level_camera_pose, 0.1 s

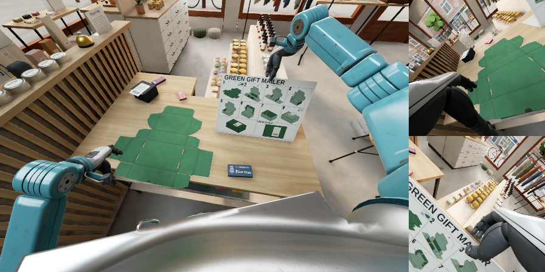R 296 350 572, -3 98 -17, 11 18 98, 28, tips 15 25 124, 22 68 126, 4 69 125. L -325 476 193, 0 100 0, 19 0 -98, 96, tips 15 12 123, 21 -106 124, 4 -106 125. Base. Head -11 55. Camera 1442, 0 82 57, 100 0 0
R574587393497598483511518598028t500500500i500500500m500500500 L419619298500600500519500402096t500500500i500500500m500500500 B500500500 E500500

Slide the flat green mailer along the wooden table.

R574580391497598483512518598055t500484500i500516500m500516500
